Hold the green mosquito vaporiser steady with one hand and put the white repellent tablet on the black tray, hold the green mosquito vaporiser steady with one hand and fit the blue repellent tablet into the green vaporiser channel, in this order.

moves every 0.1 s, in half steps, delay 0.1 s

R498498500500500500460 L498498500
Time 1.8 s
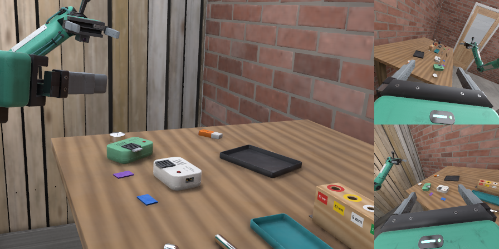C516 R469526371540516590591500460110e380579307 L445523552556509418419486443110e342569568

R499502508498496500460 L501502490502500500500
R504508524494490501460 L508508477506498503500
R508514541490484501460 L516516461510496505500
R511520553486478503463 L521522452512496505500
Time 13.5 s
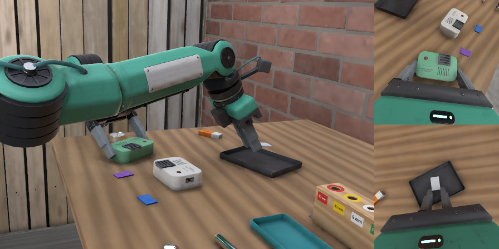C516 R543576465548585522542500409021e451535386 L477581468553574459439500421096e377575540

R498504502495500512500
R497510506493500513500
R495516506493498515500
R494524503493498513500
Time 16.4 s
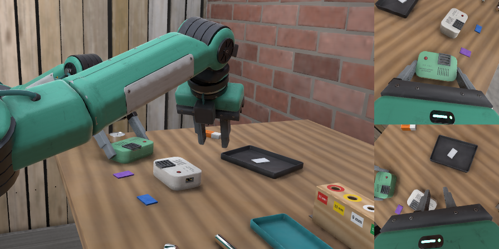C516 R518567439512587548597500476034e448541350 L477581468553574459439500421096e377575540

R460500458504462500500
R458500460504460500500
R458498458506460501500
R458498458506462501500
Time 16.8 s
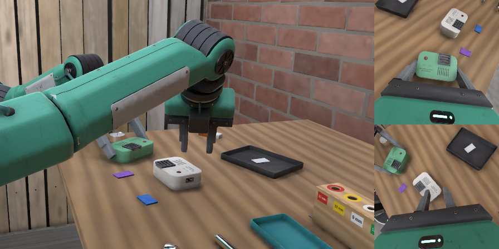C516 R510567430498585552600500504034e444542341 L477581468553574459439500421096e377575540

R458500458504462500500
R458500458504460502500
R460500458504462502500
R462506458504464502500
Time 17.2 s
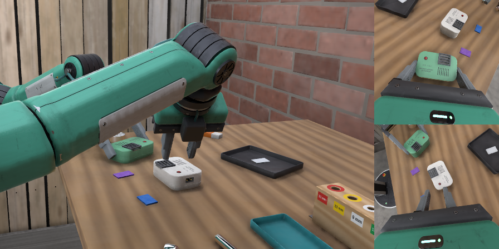C516 R502568421483584552595500531034e442543335 L477581468553574459439500421096e377575540

R463512460504466502500
R467522467504470502500
R472532473504474500500
R480542480502482500500
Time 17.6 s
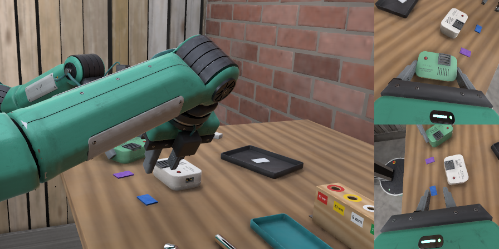C516 R495573414471582549586500552034e439545331 L478581468553574459439500421096e377575540

R489544489500490500500
R494538497
R498528502
R498514502
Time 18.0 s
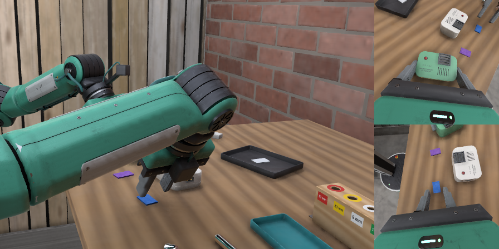C516 R493581413468582548583500556034e437548330 L478581468553574459439500421096e377575540

R498504500
hold
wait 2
R496502504
R493504505
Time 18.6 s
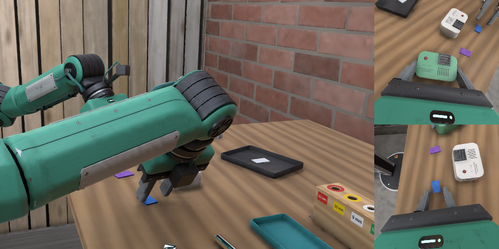C516 R493582413468582548583500555034e437548330 L478581468553574459439500421096e377575540

R493506505
R495506506
R493506505
R493506505
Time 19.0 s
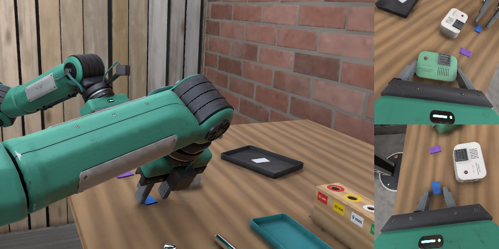C516 R492584414468582548583500555034e437549331 L478581468553574459439500421096e377575540

R496506502
R498506502500500502500
R498504502
R498498502500500500500 L498498502
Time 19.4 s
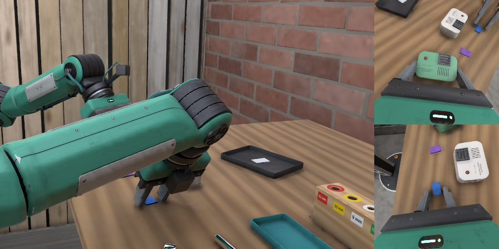C516 R492585414468582548583500555034e437549331 L478581468553574459439500421096e377575540

hold
hold
L498498500
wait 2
R498498500500500500466
hold
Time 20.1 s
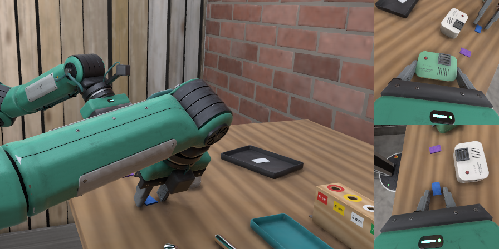C516 R492585414468582548583500555034e437549331 L478581468553574459439500421096e377575540

hold
hold
R496496502
R498488500
R500476498
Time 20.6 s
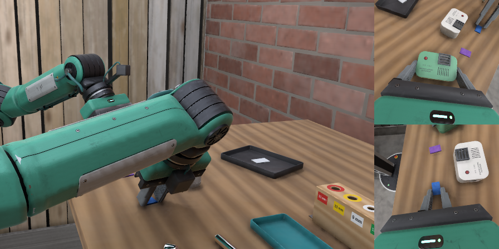C516 R492584414468582548583500555021e437549331 L478581468553574459439500421096e377575540

R503462494
R503458492
R501472494
R498488500
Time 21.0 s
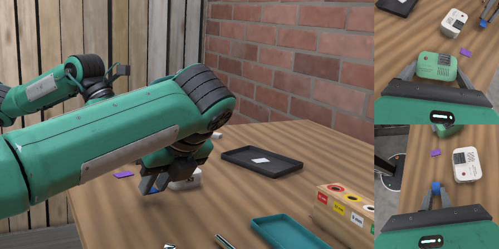C516 R493578412468582548583500555021e438546330 L478581468553574459439500421096e377575540

hold
hold
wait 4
R496480504
R495460512498498500500
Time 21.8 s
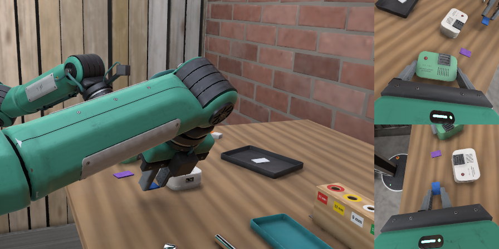C516 R493577412468582548583500555021e438546330 L478581468553574459439500421096e377575540

R495454532498492498500
R493462558498488500500
R490478581498484500500
R489490597498480498500
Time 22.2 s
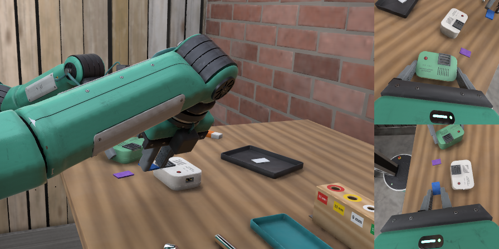C516 R492569421465582545580501560021e443543339 L478581468553574459439500421096e377575540

R486500603498478498500
R487498601498478498500
R489498593498480496500
R490500583500484496500
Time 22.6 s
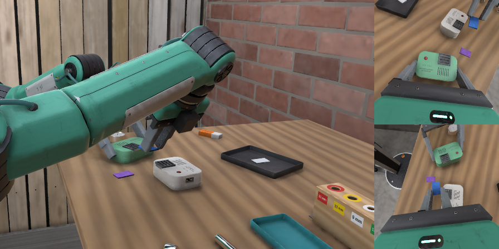C516 R491569442459583538569501572021e449541358 L478581468553574459439500421096e377575540

R492508570500486498500
R493518556500490498500
R493528535500494498500
R491534515500498500500
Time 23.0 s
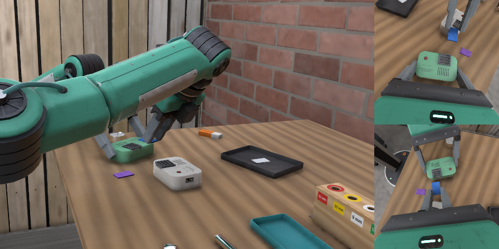C516 R489572456457584534562500578021e451540370 L478581469553574459439500421096e377575540

R489530505
R489520505
hold
R496502502
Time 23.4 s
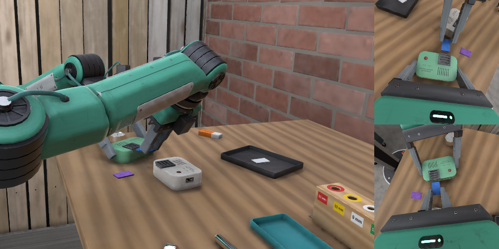C516 R488577457457584534562500579021e450543370 L478581468553574459439500421096e377575540

hold
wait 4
R498496498
hold
hold
